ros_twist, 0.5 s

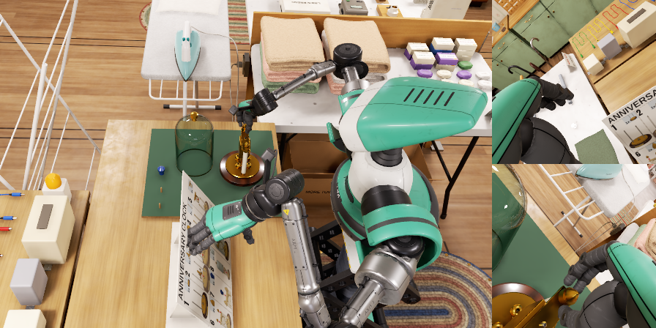R 340 -433 188, -1 1 -100, 34 -94 -1, 22, tips 15 27 124, 24 66 125, 6 63 125, -10 42 56, -22 42 51. L 437 240 491, 0 0 -100, -100 0 0, 96, tips 15 12 123, 21 -106 124, 4 -106 125, -13 -107 122, -28 -104 102. Base. Camera 473 801 1336, -8 -67 -73, -100 4 7

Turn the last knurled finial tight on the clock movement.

right_twist: {linear: {x: 0.000, y: 0.000, z: -0.001}, angular: {x: 0.00, y: 0.00, z: 1.98}}
right_gripper: {position: 0.026}
right_thumb: {thumb_x: 0.000, thumb_y: 0.000, thumb_z: 0.000}
right_index: {index_x: 0.000, index_y: 0.002, index_z: 0.000}
right_middle: {middle_x: 0.000, middle_y: 0.010, middle_z: 0.000}
right_ring: {ring_x: 0.000, ring_y: 0.000, ring_z: 0.008}
right_little: {little_x: 0.001, little_y: -0.002, little_z: 0.006}
left_twist: {linear: {x: 0.000, y: 0.000, z: 0.000}, angular: {x: 0.00, y: 0.00, z: 0.00}}
left_gripper: {position: 0.096}
left_thumb: {thumb_x: 0.000, thumb_y: 0.000, thumb_z: 0.000}
left_index: {index_x: 0.000, index_y: 0.000, index_z: 0.000}
left_middle: {middle_x: 0.000, middle_y: 0.000, middle_z: 0.000}
left_ring: {ring_x: 0.000, ring_y: 0.000, ring_z: 0.000}
left_little: {little_x: 0.000, little_y: 0.000, little_z: 0.000}
cmd_vel: {linear: {x: 0.000, y: 0.000}, angular: {z: 0.000}}
